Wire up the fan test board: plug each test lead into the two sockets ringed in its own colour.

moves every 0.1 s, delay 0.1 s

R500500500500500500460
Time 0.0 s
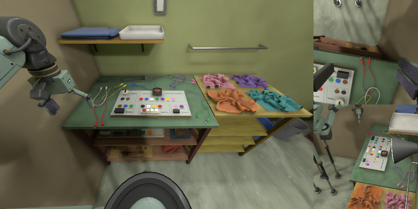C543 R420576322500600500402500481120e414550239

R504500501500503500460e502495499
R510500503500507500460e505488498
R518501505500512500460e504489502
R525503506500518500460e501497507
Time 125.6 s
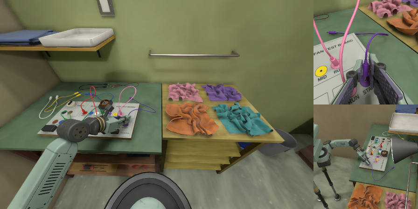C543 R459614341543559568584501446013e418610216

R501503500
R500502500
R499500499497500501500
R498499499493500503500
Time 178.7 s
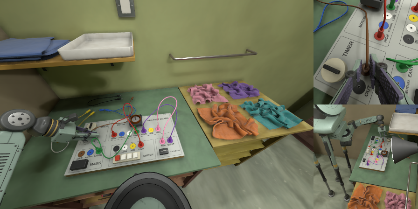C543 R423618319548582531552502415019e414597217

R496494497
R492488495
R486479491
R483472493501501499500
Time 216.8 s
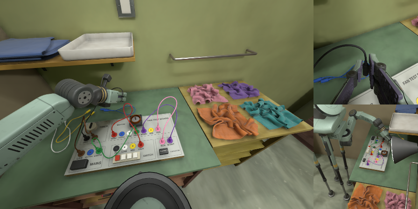C543 R455589357522564573596500472013e413561227

B480471535
B476465543
B474461546
B473461547
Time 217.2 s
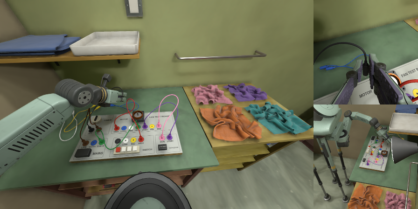C543 R455589357522564573596500472013e412561227

B474461547
B477466542
B481472534
B486481524
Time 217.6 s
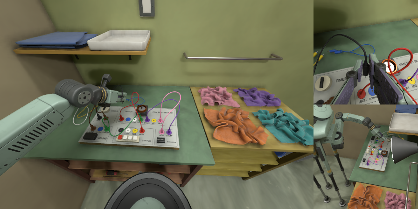C543 R455589358522564574596500472013e412561228

B493490513
hold
hold
hold
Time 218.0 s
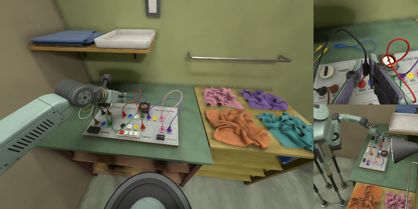C543 R455589357522564574596500472013e412561227

hold
hold
hold
hold
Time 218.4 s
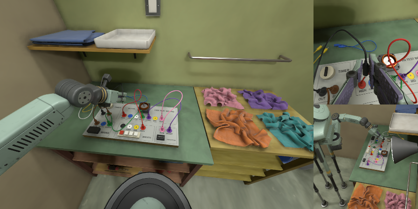C543 R455589357522564573596500472013e412561227

hold
hold
hold
hold
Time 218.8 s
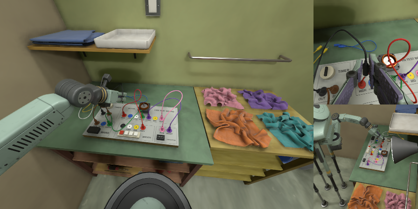C543 R455589357522564573596500472013e412561227

hold
hold
hold
hold
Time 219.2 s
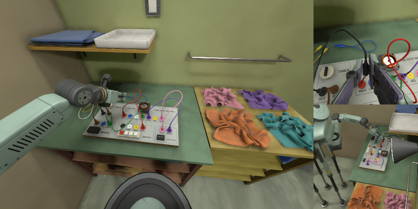C543 R455589357522564573596500472013e412561227

hold
R499503493
R499507486500501500500
R498512478500502500500
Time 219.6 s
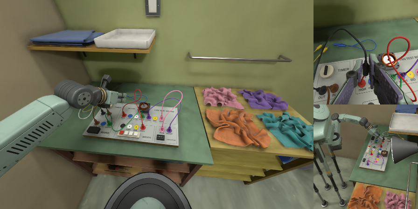C543 R454590355522564573596500471013e413563225

R499518473500504500500
R501527472498507501500
R504534473496509501500
R503536479497509501500
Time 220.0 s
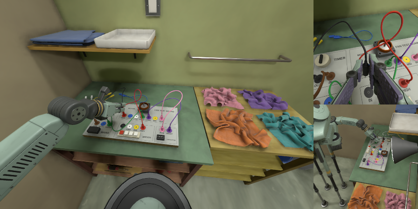C543 R455600344528566570593500463013e414573214

R500533487499507500500
R500525494499504500500
R500517498
R500509500
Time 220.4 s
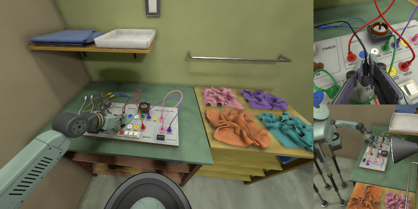C543 R455611340532567567590500457013e415581211

R500503500500500500500
hold
hold
hold
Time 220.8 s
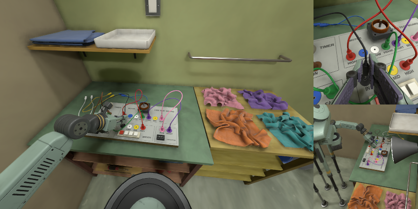C543 R455612340532567567590500457013e415582211

hold
hold
hold
hold
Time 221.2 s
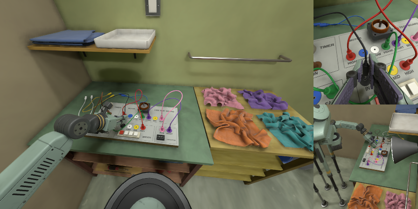C543 R455612340532567567590500457013e415581211

hold
R498503499
R497505499
R498506499
R500505500
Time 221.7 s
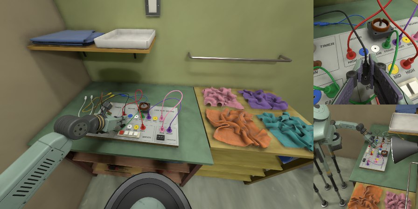C543 R455613340532567567590500457013e416582211

R500504500
hold
R499501499498500501500
R499500498495500503500
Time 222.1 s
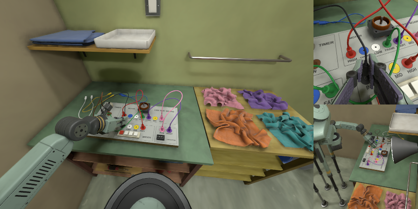C543 R455615340532567567590500457013e416583211

R498499497493500504500
R498499496492500504500
R497499496491500504500
R498499496491500504500
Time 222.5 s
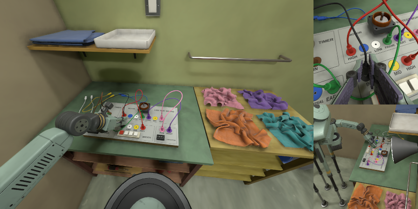C543 R454614338529575560590500457013e414574215

R498500496492500504500
R498500497494500503500
hold
R500501500499500501500
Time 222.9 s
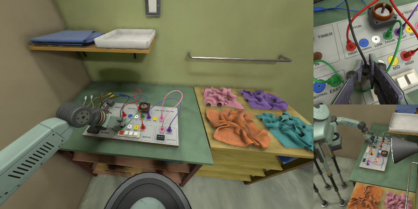C543 R453614337525581552590500457013e414569218

hold
hold
hold
R499501500500500500494
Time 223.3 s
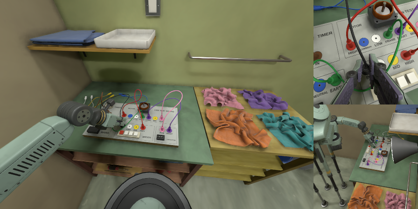C543 R453614337525582552590500457013e414568218

R499501499502500499494
R499502498505500498494
R499504498
R499506499
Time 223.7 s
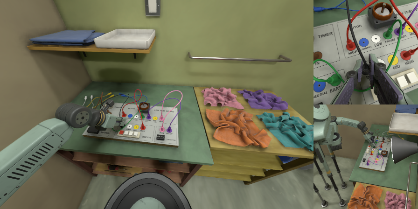C543 R453614337526580555590500457012e414570216

R499508500500500500500
R499509500
R499507500
R499509500
